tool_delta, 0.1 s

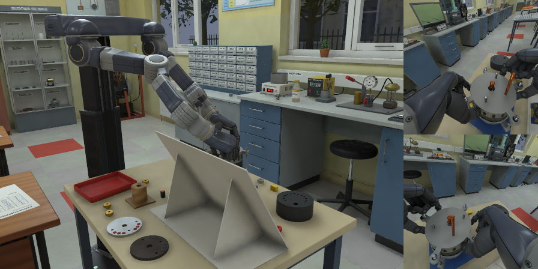R 73 400 1092, 9 89 45, 99 -3 -13, 29, tips 16 17 124, 16 78 125, 6 44 74, -10 41 66, -21 39 59. L 85 401 1204, -1 88 -47, -100 3 9, 29, tips 16 -17 124, 15 -78 125, 6 -43 74, -10 -40 66, -21 -39 59. Base. Camera 1360, -1 28 96, 100 3 0

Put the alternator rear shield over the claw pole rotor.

R498500500501502498473t508516497i504475495m500500499r500500500l499500499 L495500496500501500504t511502500i502495500m500500500r500500500l500500500 B500500500
